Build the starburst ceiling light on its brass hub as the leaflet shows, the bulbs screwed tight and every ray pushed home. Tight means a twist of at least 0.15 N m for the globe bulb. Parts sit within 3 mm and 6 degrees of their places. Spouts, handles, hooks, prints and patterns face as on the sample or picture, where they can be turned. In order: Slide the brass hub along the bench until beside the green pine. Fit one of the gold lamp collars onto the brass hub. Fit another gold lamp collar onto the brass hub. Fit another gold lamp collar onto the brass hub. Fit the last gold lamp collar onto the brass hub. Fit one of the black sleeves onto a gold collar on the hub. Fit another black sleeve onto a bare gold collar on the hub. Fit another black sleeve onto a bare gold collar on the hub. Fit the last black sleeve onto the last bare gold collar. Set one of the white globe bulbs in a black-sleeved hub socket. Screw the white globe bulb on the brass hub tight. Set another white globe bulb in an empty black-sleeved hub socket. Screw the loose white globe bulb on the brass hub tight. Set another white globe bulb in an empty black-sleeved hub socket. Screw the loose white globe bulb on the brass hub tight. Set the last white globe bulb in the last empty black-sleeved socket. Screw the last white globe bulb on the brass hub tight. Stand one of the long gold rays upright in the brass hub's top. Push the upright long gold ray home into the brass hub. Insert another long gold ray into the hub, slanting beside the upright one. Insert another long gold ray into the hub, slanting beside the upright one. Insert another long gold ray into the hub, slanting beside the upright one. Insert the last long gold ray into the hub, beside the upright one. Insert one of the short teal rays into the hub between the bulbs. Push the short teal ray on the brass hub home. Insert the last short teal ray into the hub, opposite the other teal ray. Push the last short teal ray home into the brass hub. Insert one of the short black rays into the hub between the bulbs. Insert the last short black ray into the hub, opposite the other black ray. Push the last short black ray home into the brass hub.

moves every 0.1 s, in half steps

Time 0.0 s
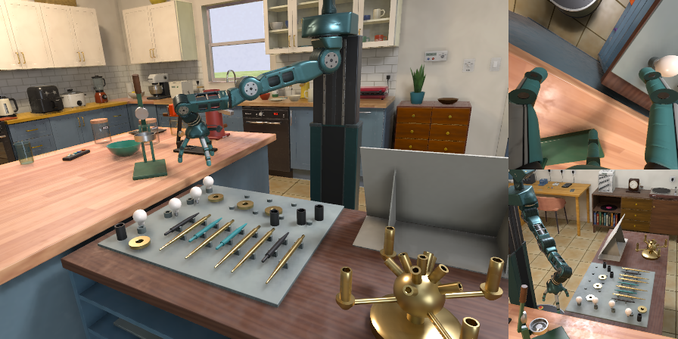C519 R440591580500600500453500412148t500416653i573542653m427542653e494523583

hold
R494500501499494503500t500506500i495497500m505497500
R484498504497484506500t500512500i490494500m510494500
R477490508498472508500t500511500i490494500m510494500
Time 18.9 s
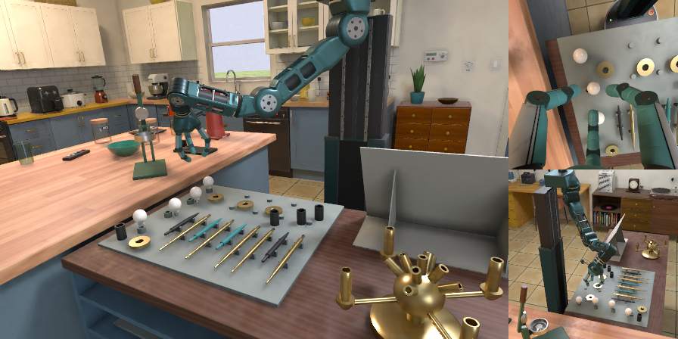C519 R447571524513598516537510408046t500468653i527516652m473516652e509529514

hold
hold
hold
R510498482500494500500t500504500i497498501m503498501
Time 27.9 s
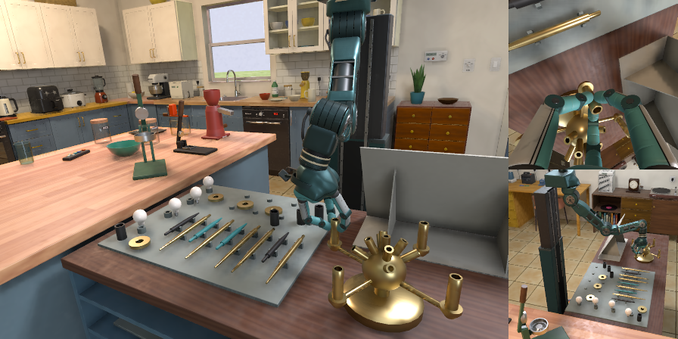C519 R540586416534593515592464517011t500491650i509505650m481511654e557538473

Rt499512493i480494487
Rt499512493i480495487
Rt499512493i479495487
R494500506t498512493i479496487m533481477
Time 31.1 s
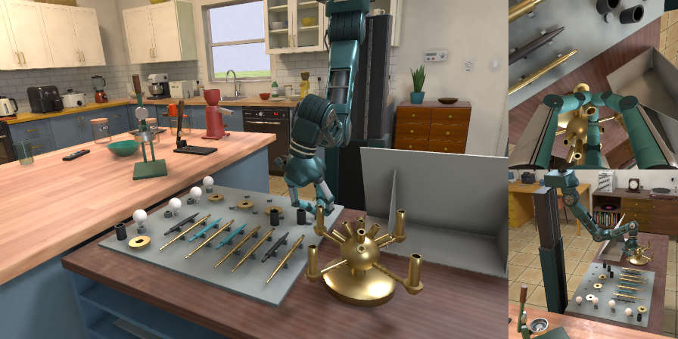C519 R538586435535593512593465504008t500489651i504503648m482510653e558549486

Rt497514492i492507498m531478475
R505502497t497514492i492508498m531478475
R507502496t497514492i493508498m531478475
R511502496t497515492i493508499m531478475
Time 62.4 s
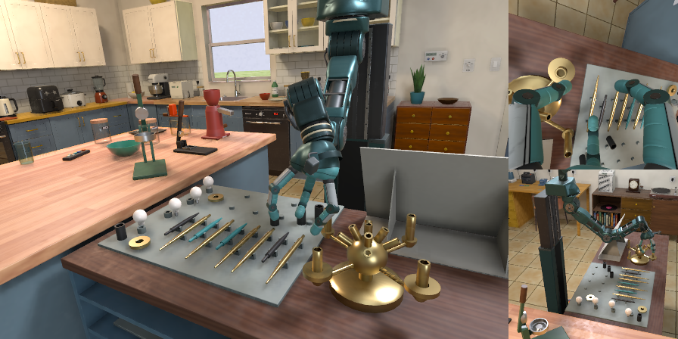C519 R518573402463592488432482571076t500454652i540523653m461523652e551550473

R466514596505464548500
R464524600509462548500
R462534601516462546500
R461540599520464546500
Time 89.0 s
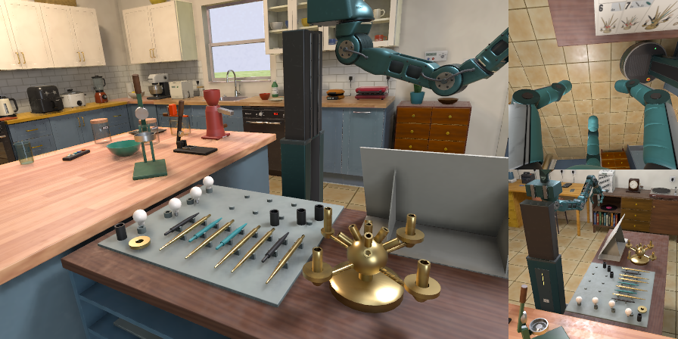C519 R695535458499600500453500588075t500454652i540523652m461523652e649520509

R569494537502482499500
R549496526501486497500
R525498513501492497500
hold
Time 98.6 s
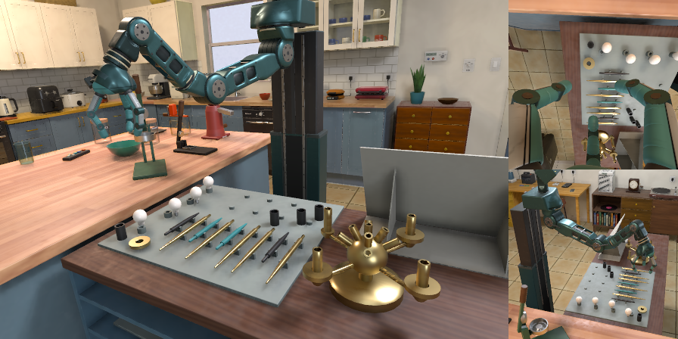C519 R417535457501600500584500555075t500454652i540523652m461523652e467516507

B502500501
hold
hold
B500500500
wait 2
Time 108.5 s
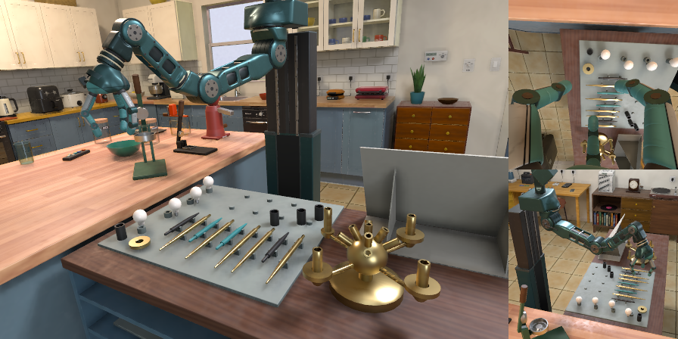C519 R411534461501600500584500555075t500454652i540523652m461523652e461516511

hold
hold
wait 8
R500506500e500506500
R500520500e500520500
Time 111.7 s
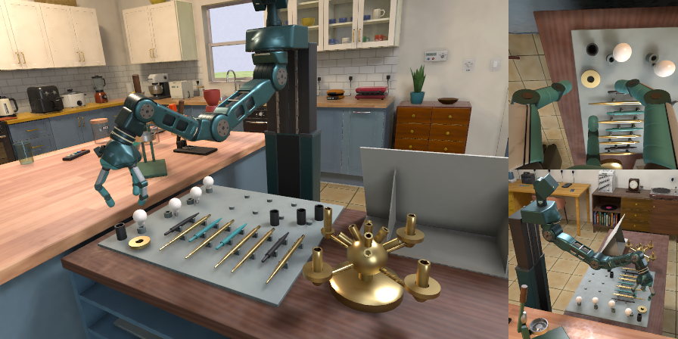C519 R413583454501600501588498548075t500454652i540523652m461523652e467547511

R513598483499506503500
R511588488499506503500
R506568494
R505550496
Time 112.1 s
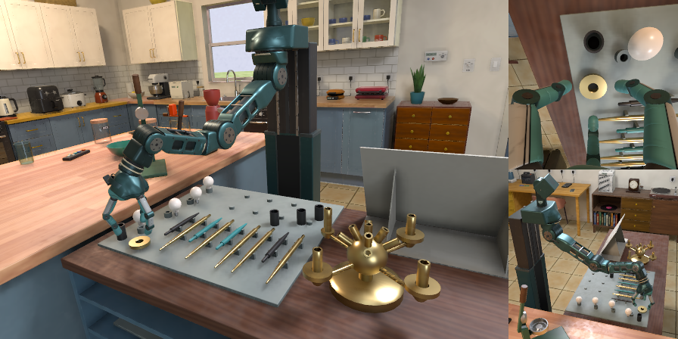C519 R415600452500600500590500545075t500454652i540523652m461523652e471553512

R501526497
hold
hold
hold
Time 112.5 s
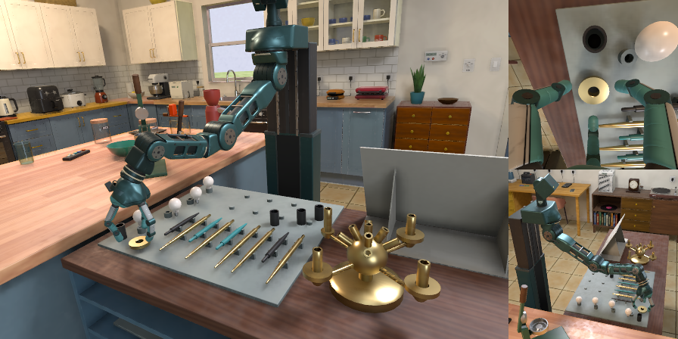C519 R416605451500600500590500544075t500454652i540523652m461523652e471554512

R500504500
R500510500
R501516502
R501520502
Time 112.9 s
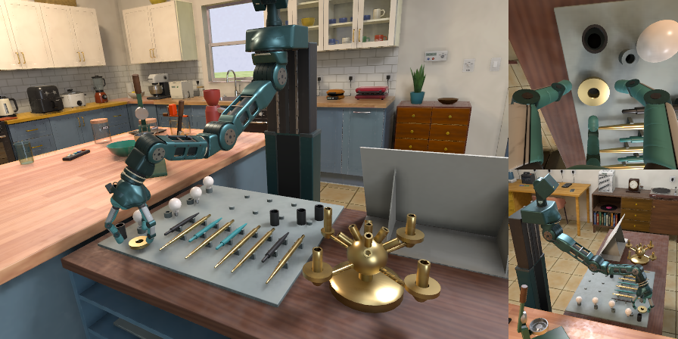C519 R416607452500600500590500545075t500454652i540523652m461523652e471554512

R501522502
R500520500
R500514500
R500510500
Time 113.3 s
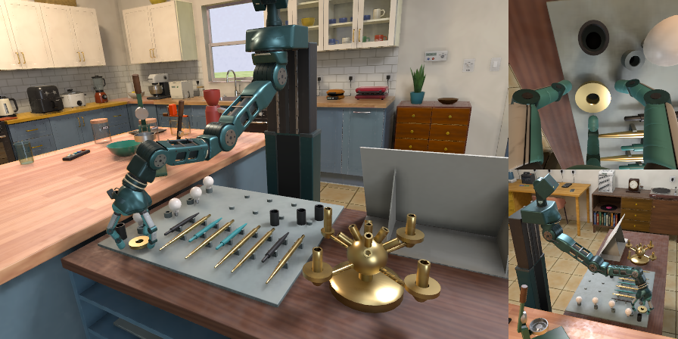C519 R416611452500600500590500545075t500454652i540523652m461523652e471555513

R500506500
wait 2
Rt500503500i498499500m502499500
Rt500505500i496498500m504498500
Ri496498500
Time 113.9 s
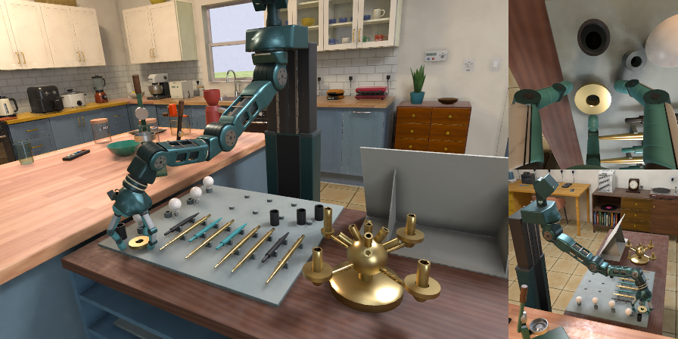C519 R416612452500600500590500545071t500456652i539522652m462522652e471555513

Rt500505500i496497500m504498500
Rt500505500i496497500m504498500
Rt500505500i496497500m504498500
Rt500505500i496497500m504498500
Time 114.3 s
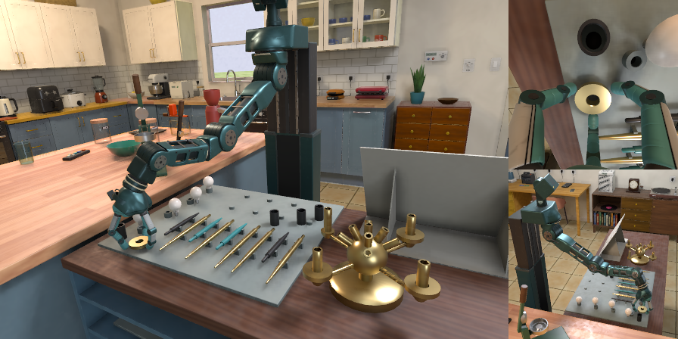C519 R416612452500600500590500545062t500462652i534520653m466520652e471555513

Rt500505500i496497500m504498500
Rt500505500i496497500m504498500
Rt500505500i496497500m504498500
Rt500504499i494496498m506497499
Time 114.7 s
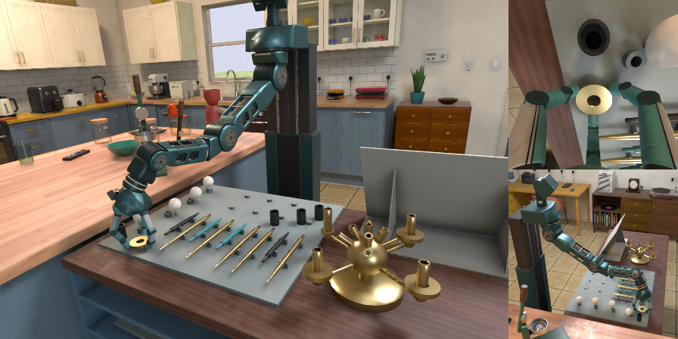C519 R416612452500600500590500545052t500467653i530518653m469518653e471555513

R500498500t500512495i483490493m516491494
R500486500t500520492i474485488m526485488
R502468499t500521491i473484487m527484487
R510446497501500497500
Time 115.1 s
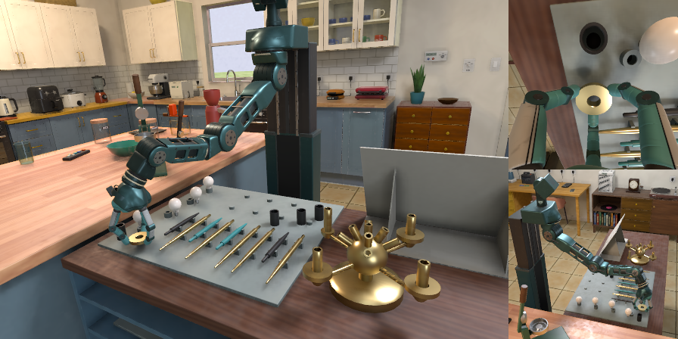C519 R416607452500600500590500544049t500468652i529517652m471517652e471555513

R524432490
R554436478502496499500t500520492
R583452471504494499500
R601466467504494499500
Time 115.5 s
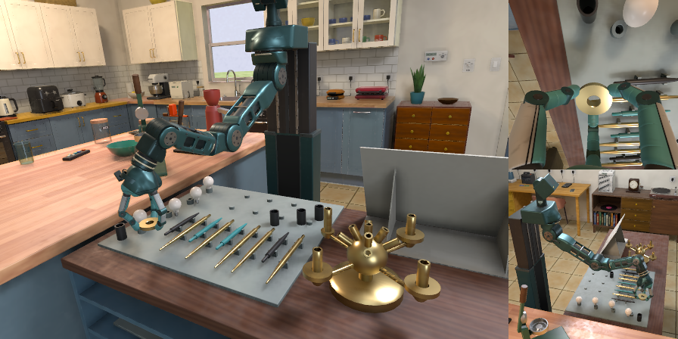C519 R429595447501600501588499547049t500469652i529517652m471517652e476555509

R605470466504494499500
R606472470502492499500
R605470472502492499500
R605472474502492499500
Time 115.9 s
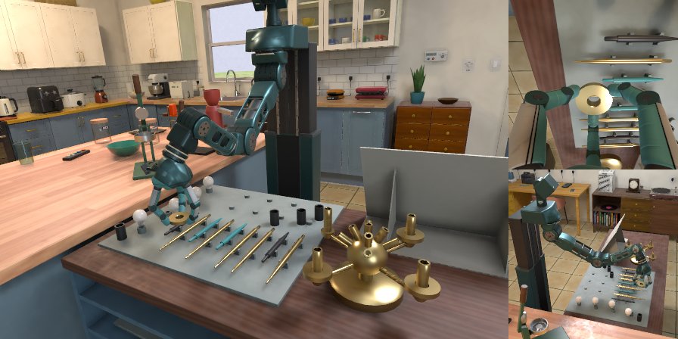C519 R451589441501600503586498552049t500469652i529517652m471517652e487557505

R605470474502494499500
R606474476502492499500
R606474478501492497500
R607474480501492497500
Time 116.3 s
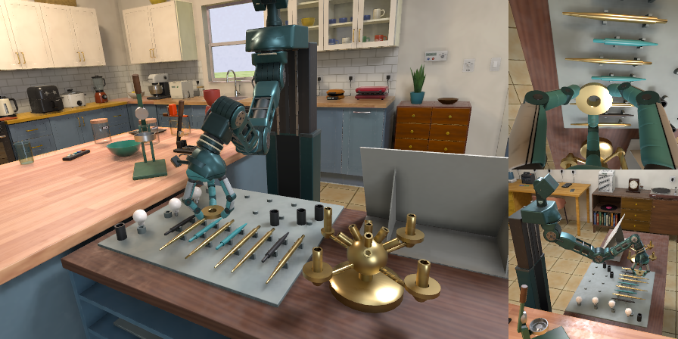C519 R474583436501600504583497556049t500469652i529517652m471517652e499557501

R608472482500492500500
R608472482500492500500
R608474484500492500500
R609474486499492498500
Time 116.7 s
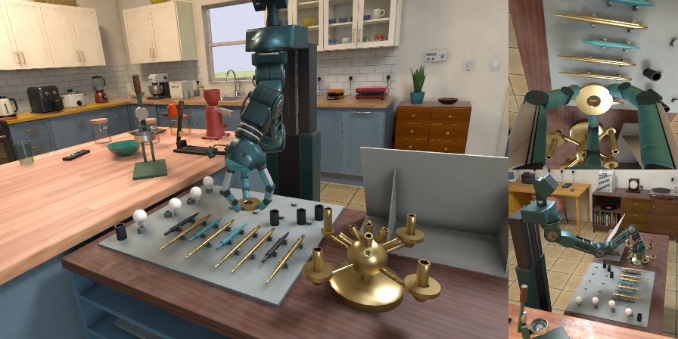C519 R494578432500600503580498560049t500469652i529517652m471517652e511554498

R610474489499492498500
R608476490497492499500
R609476492497492499500
R609476494498492501500
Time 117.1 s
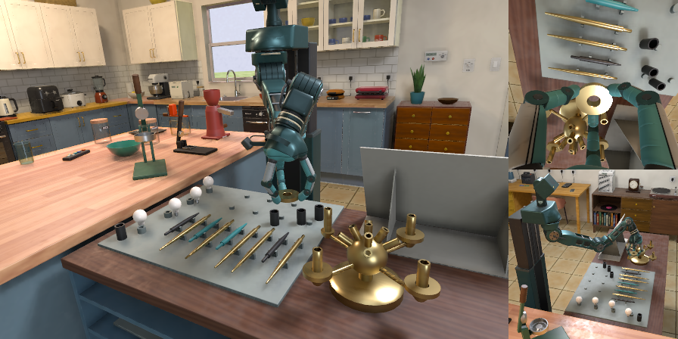C519 R520572430501600502575498566049t500469652i529517652m471517652e524550496

R609478494498492501500
R601492494497492499500
R587510497497494499500
R552528500
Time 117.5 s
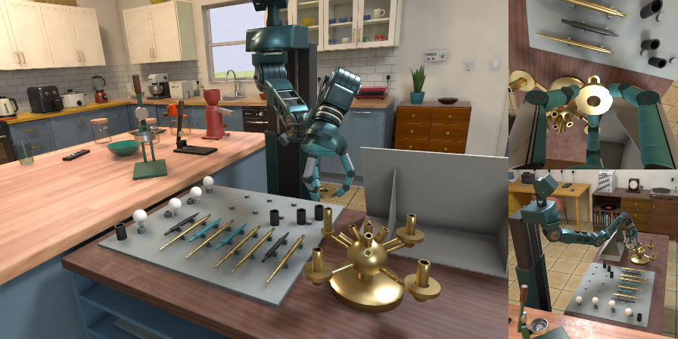C519 R540572429500600500572500569049t500469652i529517652m471517652e536546496

R521536500500498500500
R502528499
hold
hold
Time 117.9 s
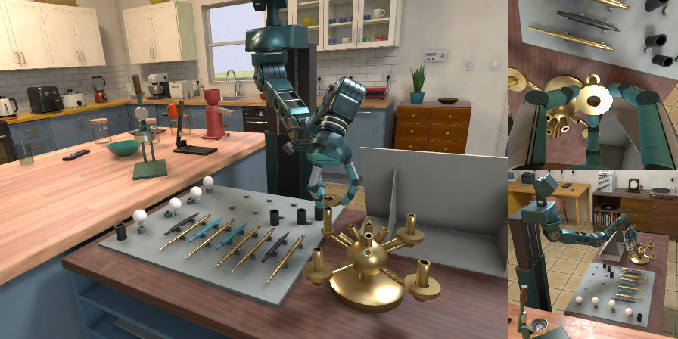C519 R541577429500600501572499570049t500469652i529517652m471517652e538548498

hold
R500506500498500501500
R497514499
R497518499498500501500
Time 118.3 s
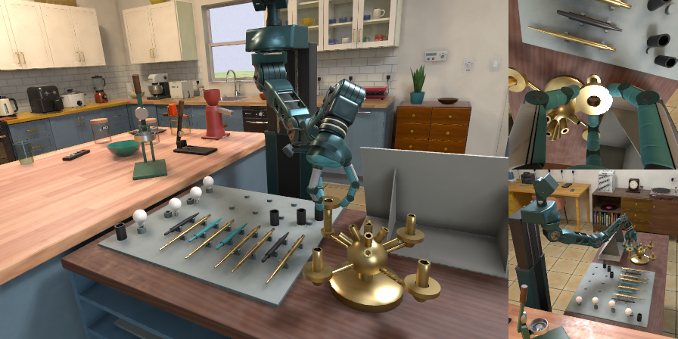C519 R541578429500600500572500570049t500469652i529517652m471517652e537550498

R498518501
R500520500
R500526500
R500536500
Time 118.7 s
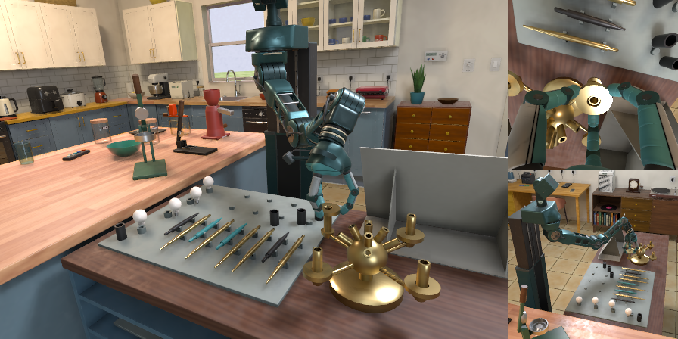C519 R541584429500600499572501570049t500469652i529517652m471517652e537552499

R500544500
R500544500
R500538500
R500528500
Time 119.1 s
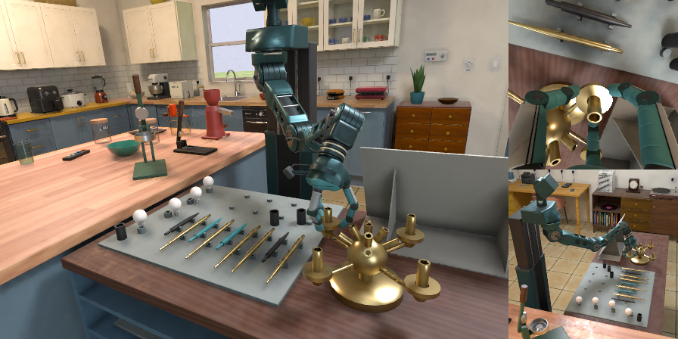C519 R541592429500600499572500570049t500469652i529517652m471517652e537556501

R500520500
hold
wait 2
Rt500510497i486492495m514492495
R500500500t500501500i499500500m501500500
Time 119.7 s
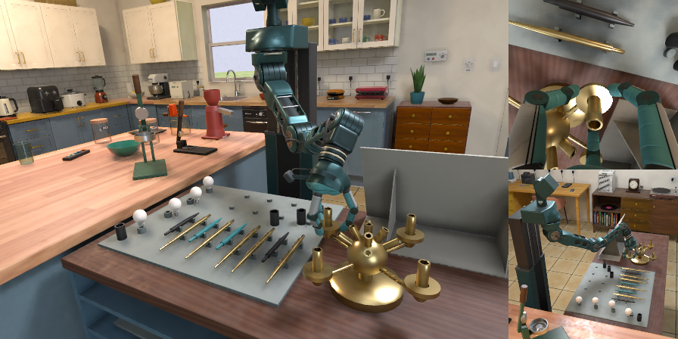C519 R541594429500600499572501570050t500468652i529517652m470517652e536557502

R500500500498500501500t500499500i501500500m499500500
R500498500t500499500i501501500m499501500
R500490500t500498500i501501500m499501500
R500478500t500498500i502501500m498501500
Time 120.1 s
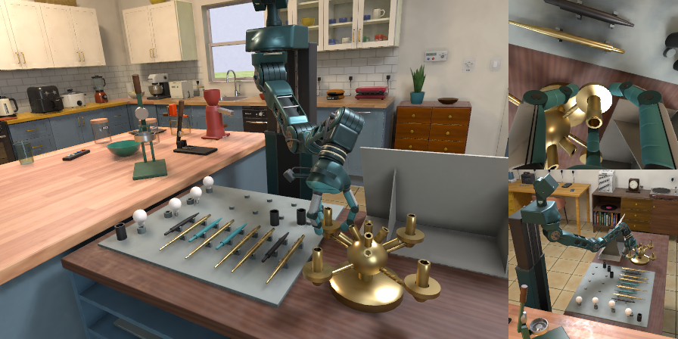C519 R541593429500600498572501570055t500465652i532518652m468518652e537557502

R500464500t500491500i507504500m493504500
R500456500t500489500i508505500m492505500
R500460500
R500466500
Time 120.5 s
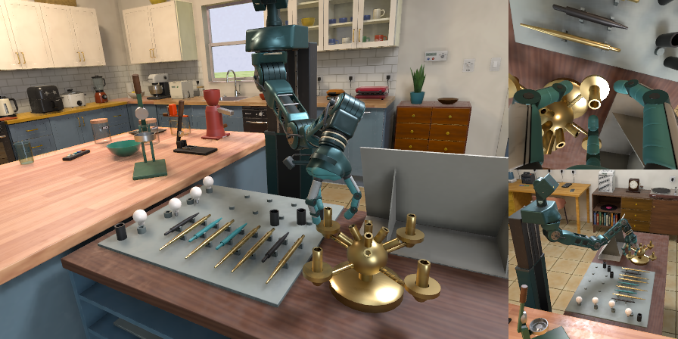C519 R541585429500600498572501570074t500455652i539523652m461523652e537554500

R498482501
R500494500
R500500500
hold
R498496501t500502500i498499500m502499500
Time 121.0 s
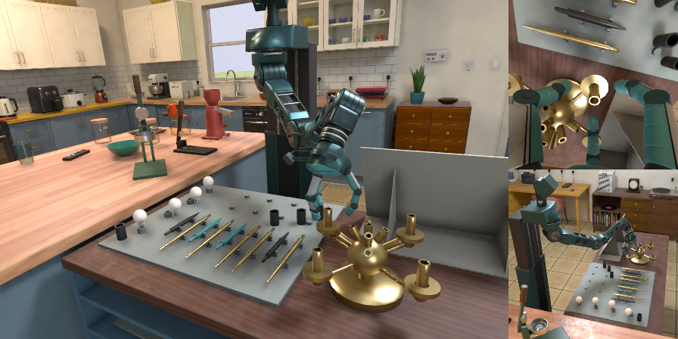C519 R541583429500600498572501570075t500454652i540523652m460523652e537553500

R496480506500498500500t500508500i493496500m507496500
R485464511t500512500i490494500m510494500
R459458517501498502500t500511500i490494500m510494500
R432466524t500503499i495497499m505497499
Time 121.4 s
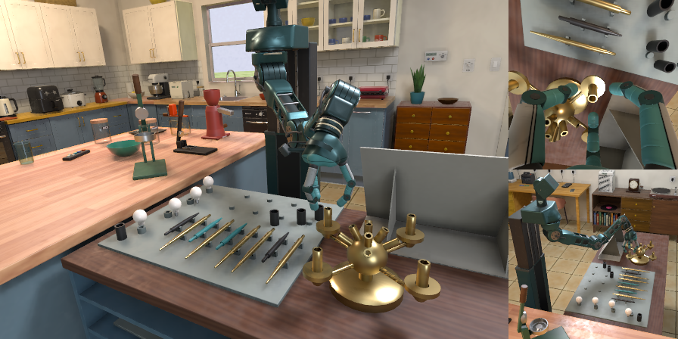C519 R537577431499600498571502570054t500466652i531518653m469518652e536553499

R409486525499500504500t500510498i487492496m513492496
R398506523497502505500t500500501i499500500m501500500
R394520518496504506500t500507498i491495497m509495497
R395526513497504503500t500498501i504502502m496502502
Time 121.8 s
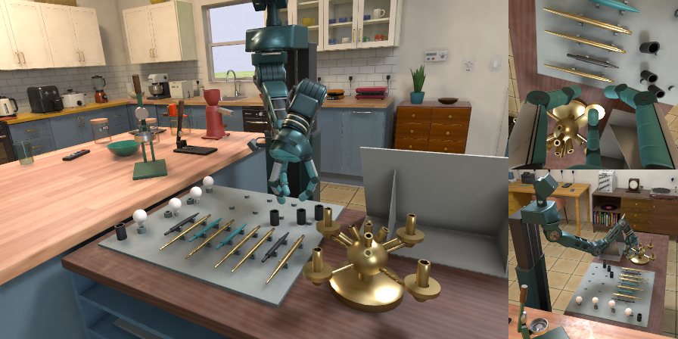C519 R517577435496600496572505569040t500470652i524514651m476514651e525560502

R395528513497504503500
R394524516496504501500
R395520520498504501500
R394514522499504498500
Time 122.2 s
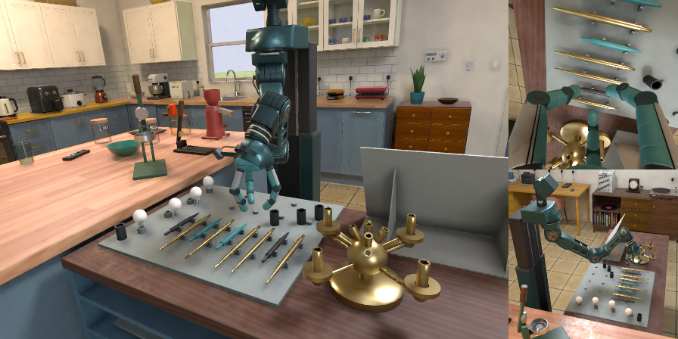C519 R495582439495600494574507567046t500469652i527515652m473516652e513566506

R394510522497504499500
R394508524498504501500
R395508526498506501500
R393508527
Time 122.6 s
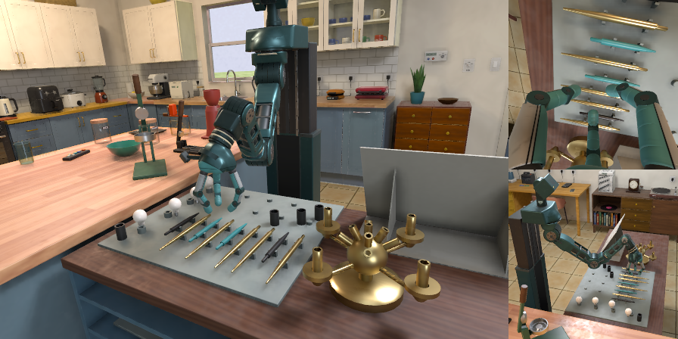C519 R472584444496600493576508565046t500469652i527516653m473516652e500568509

R395510526496504501500
R394510524496506501500
R395510526496506501500
R395512528494506502500
